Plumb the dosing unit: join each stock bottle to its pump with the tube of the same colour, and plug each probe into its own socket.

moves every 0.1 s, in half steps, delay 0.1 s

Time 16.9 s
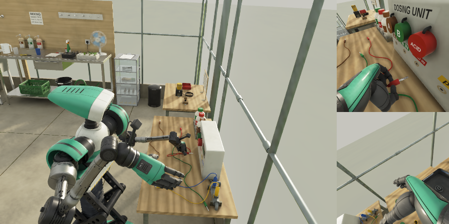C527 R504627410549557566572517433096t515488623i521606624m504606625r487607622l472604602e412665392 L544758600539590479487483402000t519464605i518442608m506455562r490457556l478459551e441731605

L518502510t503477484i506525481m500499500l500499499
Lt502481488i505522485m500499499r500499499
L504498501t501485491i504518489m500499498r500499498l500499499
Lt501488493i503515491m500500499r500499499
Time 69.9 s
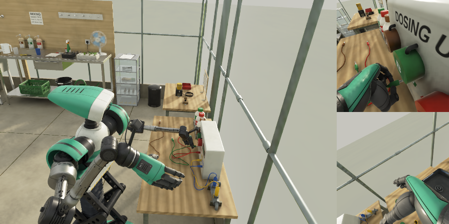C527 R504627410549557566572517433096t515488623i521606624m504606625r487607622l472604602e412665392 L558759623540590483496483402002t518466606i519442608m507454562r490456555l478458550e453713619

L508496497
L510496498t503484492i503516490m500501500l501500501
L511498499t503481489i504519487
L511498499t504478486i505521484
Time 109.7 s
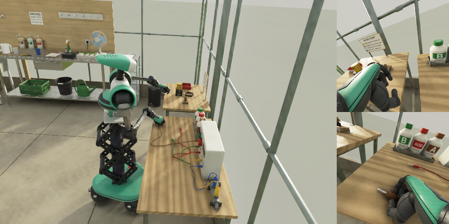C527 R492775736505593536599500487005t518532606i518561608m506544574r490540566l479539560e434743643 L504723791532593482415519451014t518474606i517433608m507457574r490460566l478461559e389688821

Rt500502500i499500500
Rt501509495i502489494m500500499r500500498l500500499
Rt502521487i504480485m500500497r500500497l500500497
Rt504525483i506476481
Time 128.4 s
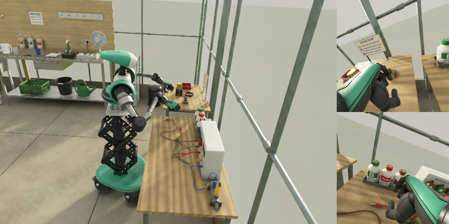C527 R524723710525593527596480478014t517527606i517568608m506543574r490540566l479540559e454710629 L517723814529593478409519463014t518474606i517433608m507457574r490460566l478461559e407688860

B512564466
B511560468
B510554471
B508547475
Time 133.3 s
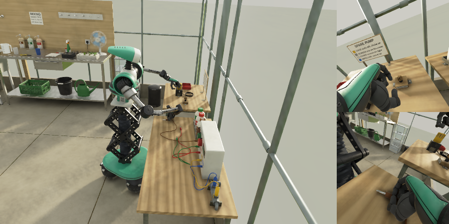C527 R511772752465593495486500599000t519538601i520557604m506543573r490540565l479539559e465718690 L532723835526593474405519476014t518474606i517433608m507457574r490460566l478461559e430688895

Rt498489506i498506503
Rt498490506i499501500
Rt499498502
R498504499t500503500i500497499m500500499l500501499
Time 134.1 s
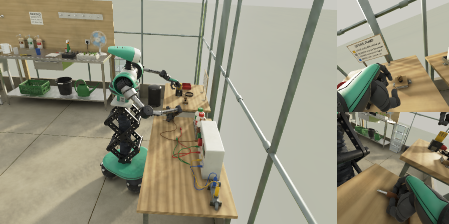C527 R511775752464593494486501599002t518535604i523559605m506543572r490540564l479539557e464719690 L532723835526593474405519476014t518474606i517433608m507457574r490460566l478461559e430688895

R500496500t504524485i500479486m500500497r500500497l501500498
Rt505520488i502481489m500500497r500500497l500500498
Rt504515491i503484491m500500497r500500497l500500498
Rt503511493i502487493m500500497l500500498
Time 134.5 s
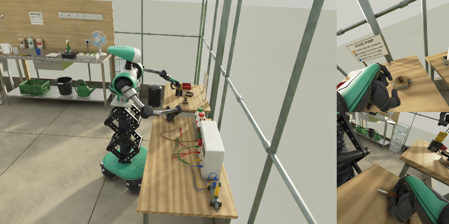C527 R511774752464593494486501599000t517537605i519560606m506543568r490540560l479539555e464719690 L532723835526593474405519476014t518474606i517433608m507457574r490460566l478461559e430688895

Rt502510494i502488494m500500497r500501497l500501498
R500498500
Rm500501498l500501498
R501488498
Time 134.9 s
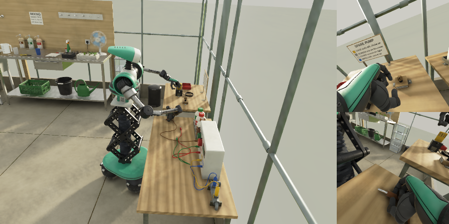C527 R511774752464593494486501599001t518536605i518559606m506543565r490541557l479540552e464719690 L532723835526593474405519476014t518474606i517433608m507457574r490460566l478461559e430688895

R503474497500500497500m500501498r500501499l500501499
R510456488499500492500
R521442479500502484500
R538434462501504474500m500501500r499502499
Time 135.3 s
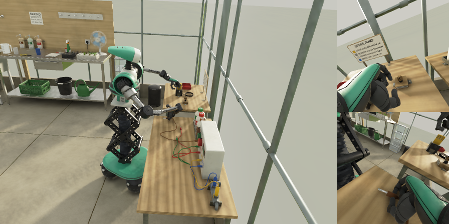C527 R513767750470595494486501599001t518536605i518559606m506545562r490542556l478541551e464717686 L532723835526593474405519476014t518474606i517433608m507457574r490460566l478461559e430688895

R553430445502504464500e493470447
R566428433504504456500e490466441
R572430425503504450500
R577432423503504447500
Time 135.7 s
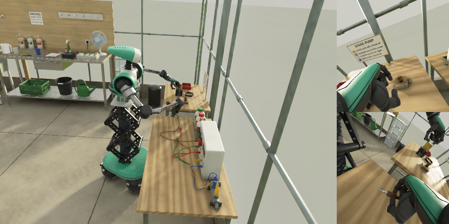C527 R526753738498600497490503599002t518536605i518559606m506545563r490543556l478541551e462711675 L532723835526593474405519476014t518474606i517433608m507457574r490460566l478461559e430688895

R578432422502504446500
R578432422502504446500
R576432421500506448500t502513493i503487492
R575434422502506449500
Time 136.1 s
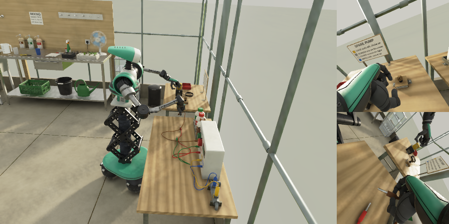C527 R541741725530595498493504600002t518536605i518559606m506545563r490543556l478541551e459708669 L532723835526593474405519476014t518474606i517433608m507457574r490460566l478461559e430688895

R577434423503504447500
R579436423502504446500
R579436423502506446500
R578438422502506446500t502516491i503484490
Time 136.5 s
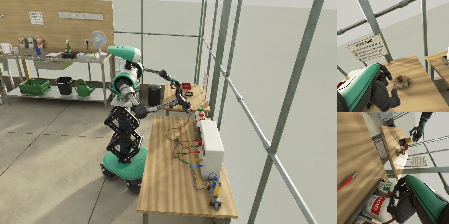C527 R561725707565576498499504600002t518536604i519559606m506545563r490543556l478541551e455705663 L532723835526593474405519476014t518474606i517433608m507457574r490460566l478461559e430688895

R578438422502504446500t502519489i504482488
R577440426502504449500t503522486i504479485
R574446432502504452500t504524484i505477483
R564462444503504460500t505527481i506475480
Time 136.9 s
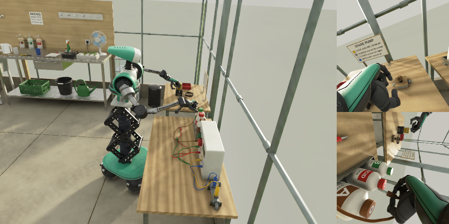C527 R577713693587549497502501600001t518536604i519559606m506545563r490543556l478541551e457706665 L532723835526593474405519476014t518474606i517433608m507457574r490460566l478461559e430688895

R551478459501504472500
R537492476500504482500t504529479i507473480
R522500490t503526482i506475483m500500499l500501499
R511506496498500496500t502522486i505478486m500501498r500501498
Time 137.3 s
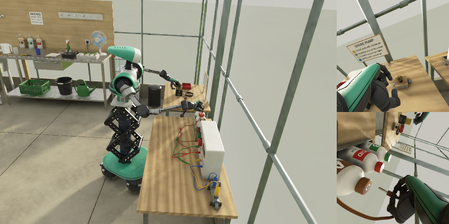C527 R585710687593536496505500600000t519537604i518559606m506545562r490543556l478542551e460706669 L532723835526593474405519476014t518474606i517433608m507457574r490460566l478461559e430688895

R506506500t502519489i504480489m500501497l500501498
Rt501515492i503484491m500500499
Rt501514493i503485492
Ri503484491m500499502r500500501l501500501
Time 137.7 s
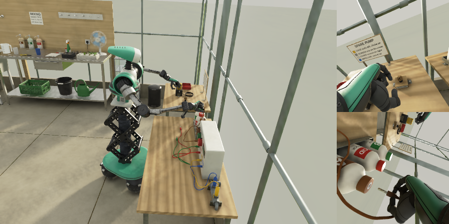C527 R586711687593535496504501600001t518537605i519560608m506546560r490544554l478543549e461706670 L532723835526593474405519476014t518474606i517433608m507457574r490460566l478461559e430688895

hold
hold
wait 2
R500502500
R500506500
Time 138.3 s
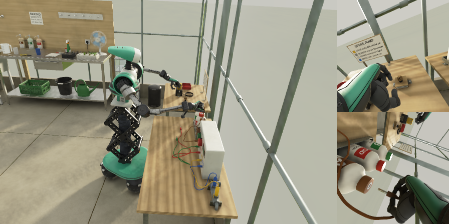C527 R586711687593535496504501600001t518536605i518559608m506545562r490544555l478543550e461706670 L532723835526593474405519476014t518474606i517433608m507457574r490460566l478461559e430688895

R500510500
R501510498
R501510498
R500510500
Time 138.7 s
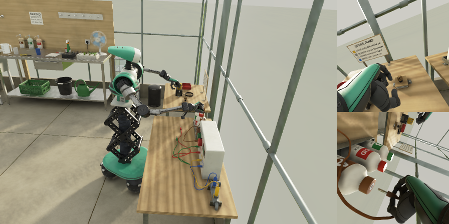C527 R586713686593536496504501600001t518536605i518559608m506545562r490544555l478543550e461707670 L532723835526593474405519476014t518474606i517433608m507457574r490460566l478461559e430688895

R502510501
R502510501
R502510501
R500512500
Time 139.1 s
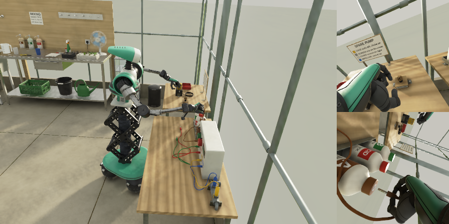C527 R587715687593535496504501600001t518536605i518559608m506545562r490544555l478543550e461708671 L532723835526593474405519476014t518474606i517433608m507457574r490460566l478461559e430688895

R500510500
R498510499
R498510499
R498512499
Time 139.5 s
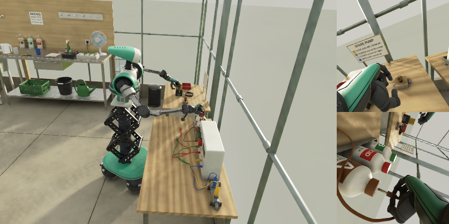C527 R587717686593535496504501600001t518536605i518559608m506545562r490544555l478543550e461708671 L532723835526593474405519476014t518474606i517433608m507457574r490460566l478461559e430688895

R498510499
R498510499
R498510499
R498512499
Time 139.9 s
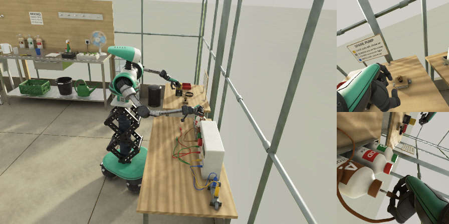C527 R587719686593535496504501600001t518536605i518559608m506545562r490544555l478543550e461709672 L532723835526593474405519476014t518474606i517433608m507457574r490460566l478461559e430688895

R498512499
R500514497t502518490i504482489l500499501
R501498498t503522486i505478485m500500501
hold
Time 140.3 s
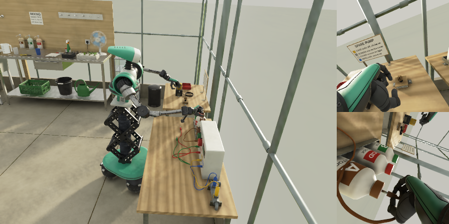C527 R586720686594535496504500600001t517537605i518560608m506545562r490544555l478542551e460710672 L532723835526593474405519476014t518474606i517433608m507457574r490460566l478461559e430688895

Ri505477484
hold
hold
hold
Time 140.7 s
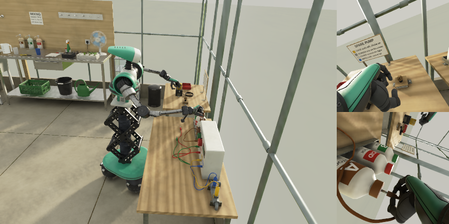C527 R586720686593535496504501600001t518537605i518559608m506545563r490544555l478542551e461710672 L532723835526593474405519476014t518474606i517433608m507457574r490460566l478461559e430688895

R500502500500500503500t504525482i506475481
R503502500501500514500t505528479i507472478
R504506498501500527500t505529477i507472476
R506508500502500531500t505526481i507473479m500500499
R504510501501500530500t504523485i506476483l500500499
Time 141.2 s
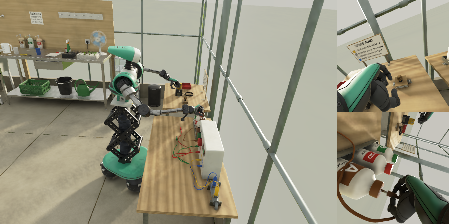C527 R587720686590543496504500600000t517537605i518560608m506545563r490544555l478542551e463707672 L532723835526593474405519476014t518474606i517433608m507457574r490460566l478461559e430688895

R504514501502500528500t504521486i506476484
R503518500501500527500t504525482i506474481l501500500
R503522500501500527500t505528479i507472478
R503526500t506529477i507471476
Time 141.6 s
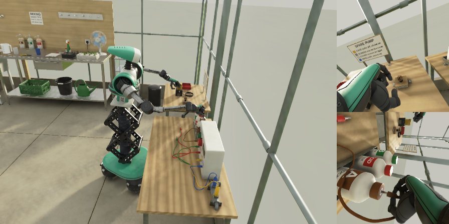C527 R587721686581559496505500600000t517537605i518560607m506545562r490544555l478542550e469700674 L532723835526593474405519476014t518474606i517433608m507457574r490460566l478461559e430688895

R503530500499500510500
R501534498t507528478
R503538500
R503540500
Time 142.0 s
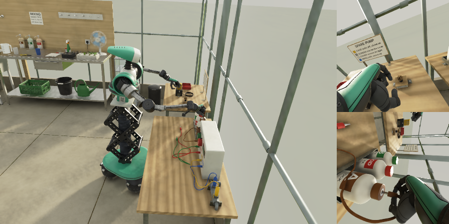C527 R587722686576564496505500600000t515539604i518561607m506545562r490544555l478542551e471697675 L532723835526593474405520476014t518474606i517433608m507457574r490460566l478461559e430688895

R503542500
R504548498
R504552498
R504556498
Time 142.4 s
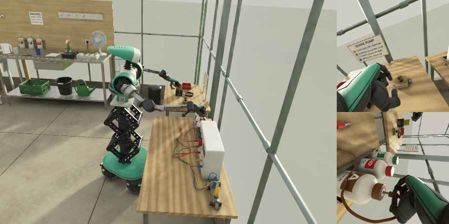C527 R587723686577564497505499600000t513539603i518562607m506546562r490544555l478542551e471698676 L531723835526593474405520476014t518474606i517433608m507457574r490460566l478461559e430688895

R504558498
R507562498t510526481m500499501
R507562498
R505566497
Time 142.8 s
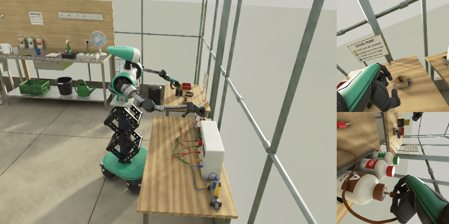C527 R587724686577563497505499600000t512539603i518561606m506546561r490544555l478542551e471698676 L531723835526593473405520476014t518474606i517433608m507457574r490460566l478461559e430688895

R508508497500500503500 L511504496
hold
R513504498
hold
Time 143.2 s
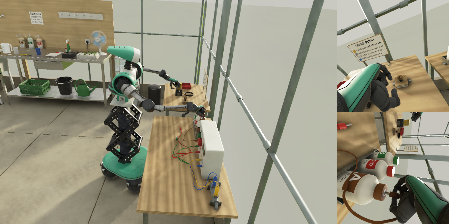C527 R587724686577564498504498600000t514539604i518561607m506546560r490544555l478542550e470699675 L532723835526593474405519476014t518474606i517433608m507457574r490460566l478461559e430688895

hold
hold
hold
hold
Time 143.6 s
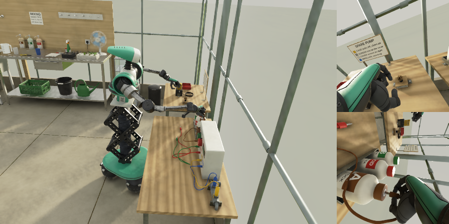C527 R587724686577564497505499600000t514539604i518561607m506546561r490544555l478542551e471699675 L532723835526593474405520476014t518474606i517433608m507457574r490460566l478461559e430688895

R511496499
R511484499
R511472499
R508464499
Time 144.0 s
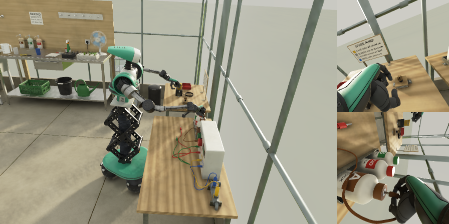C527 R587723685577564497504499600000t516538604i518561607m506546561r490544555l478542551e471698675 L532723835526593474405519476014t518474606i517433608m507457574r490460566l478461559e430688895

R506466502t505527478
R500468506
R484492515501498508500
R475502523500498513500t502521484i505477484
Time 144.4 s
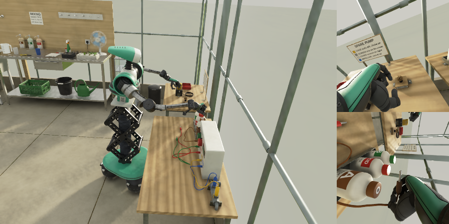C527 R588718686577564497505499600000t520544602i519555605m506545562r490544555l478542551e472696675 L532723835526593474405519476014t518474606i517433608m507457574r490460566l478461559e430688895

R458514540500496521500t503523481i506475481
R454522545499496523500t498500504i500499503m500499512r500496511l501497509
R469514526500498516500t498502502i500497501
R489504509t498503502i501496501r500498509
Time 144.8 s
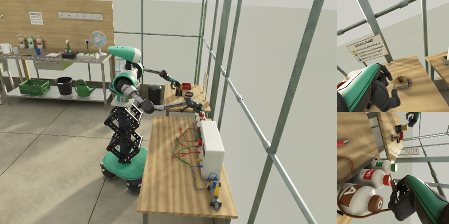C527 R579722693567574498503500600000t519543606i519554609m506543571r490540563l479539557e468699673 L532723835526593474405519476014t518474606i517433608m507457574r490460566l478461559e430688895

Rt499504500i501495498
Ri501494497
Rt501509494i502490493m500500499r500500499
R500502500t503521484i504479483m500500497r500500497l500501498
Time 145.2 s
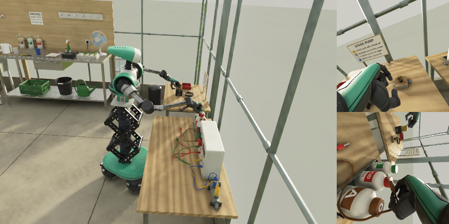C527 R579722693567574498503500600000t518544607i519554610m506544574r490540566l479539559e468699673 L532723835526593474405519476014t518474606i517433608m507457574r490460566l478461559e430688895

R499504502t506529472i508472472l501500497
R499508502t506530470i508471470m500500497r500500497l501500497
R500510500t507530471i508471471m500500497r500500497l501500497
R500510497t507529471m500500497r500500497
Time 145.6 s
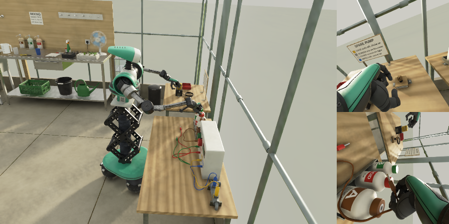C527 R579723693567574498503500600000t518545606i519554609m506544571r490540563l479539557e468699673 L532723835526593474405519476014t518474606i517433608m507457574r490460566l478461559e430688895

R500510500i508470471m500500497r500500497l500500498
R500508500m500500497r500500497l500500498
Rm500500497l500500498
Rm500500497r500501497l500501498
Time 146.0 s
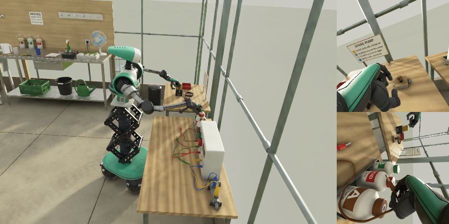C527 R579725693567574498503500600000t518546606i519554608m506544566r490540559l479539553e468700673 L532723835526593474405519476014t518474606i517433608m507457574r490460566l478461559e430688895

Rm500500497
Rm500501498l500501499
Rm500501498r500501499l500501499
Rl500501499
Rr499501499l500501499
Rr499501499
Rr499502499
hold
Rr500501500
hold
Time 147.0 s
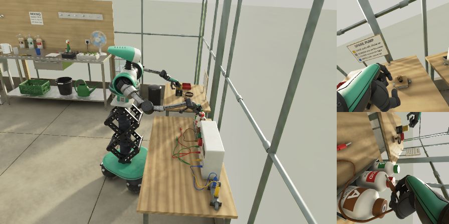C527 R579725693567574498503500600000t518546606i519554608m506545562r490543556l478542551e468700673 L532723835526593474405519476014t518474606i517433608m507457574r490460566l478461559e430688895

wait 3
R495502506500502503500t506525475i507473475m500500501r500500501l500500501
R491506513502504507500t502511489i503486488m500499505r500499502l501499503
R481514531507510517500t500490498i500505497m500498508r500499505l501498507
R471522546510516525500t499481500i498513499m500500506r500498505l500498505
R457534568514524536500i498513501m500500506l500499503
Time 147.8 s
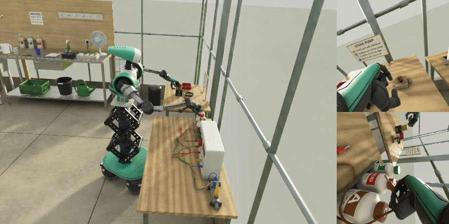C527 R576727697561579497508497600000t518542604i519556606m506543568r490542560l479540555e467702673 L532723835526593474405519476014t518474606i517433608m507457574r490460566l478461559e430688895

R448542582519530543500m500500502r500500502l500500502
R443548594520536547500m500500504r500500502
R440550597523540547500r500500502l501500502
R439552598525544545500r500500502
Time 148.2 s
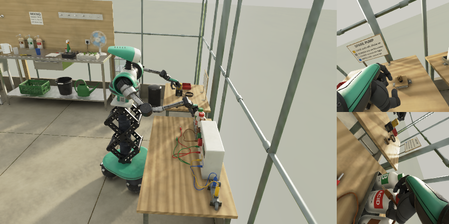C527 R567735711539592497527492596013t517527606i517567608m506543572r490541563l478539558e465706674 L532723835526593474405519476014t518474606i517433608m507457574r490460566l478461559e430688895

R438552597526548543500r500500502
R436552595526550541500l500500501
R436554595527554539500r500499501
R436554595528558538500r500499501
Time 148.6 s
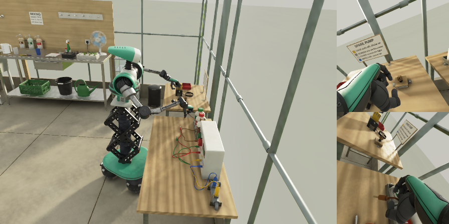C527 R551747733507600506562490578014t517527606i517567608m506544574r490541565l478539559e459716677 L532723835526593474405519476014t518474606i517433608m507457574r490460566l478461559e430688895

R439554592530558536500
R444552584528554529500
R451550572523548525500
R463540552518536518500
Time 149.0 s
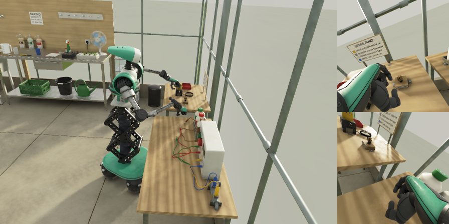C527 R540756749492597523586495551014t517527606i517567608m506544574r490540566l478539560e453724682 L532723835526593474405519476014t518474606i517433608m507457574r490460566l478461559e430688895

R476530537512524513500
R489520519506512505500
R494512510
R499504502500502500500
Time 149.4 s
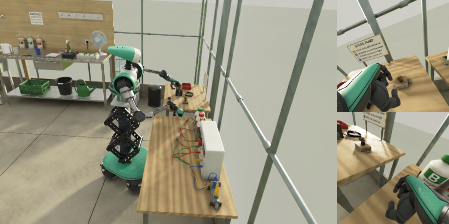C527 R534763758489593534594500533014t517527606i517567608m506544574r490540566l478539560e448730686 L532723835526593474405519476014t518474606i517433608m507457574r490460566l478461559e430688895

hold
hold
hold
R499500492500502500500
